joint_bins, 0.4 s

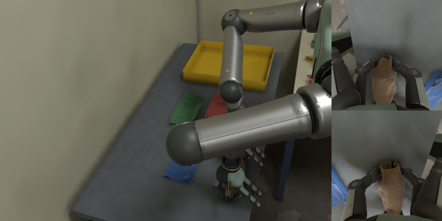R joints 79 15 -120 112 -62 -22 3, 340 -51 18, 1 1 -100, -100 -3 -1, 34, tips 0 -21 145, 23 103 129, 0 31 146, -23 101 130. L joints 81 27 -125 120 -58 -26 -1, 328 133 18, 1 0 -100, 100 3 1, 10, tips 0 15 145, 23 -103 129, 0 -13 147, -23 -103 129. Torso joints 822. Base. Camera 210 908 998, 30 -73 -61, -94 -33 -7

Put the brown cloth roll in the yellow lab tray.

128 128 128 128 128 128 128 43 128 131 128 128 128 128 128 125 128 128 128 128 128 128 128 128 128 128 128 0 128 123 128 128 128 128 128 133 128 128 128 128 128 128 128 128
